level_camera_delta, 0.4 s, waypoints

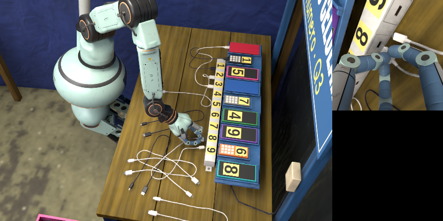R 116 1203 810, 70 71 -11, -70 71 13, 5, tips 0 -4 141, 14 1 145, -13 2 145. Base. Camera 1232, -1 78 62, 100 1 0

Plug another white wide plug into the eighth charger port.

R502501498498500499495t500503498i481496490m518496490 B500500500
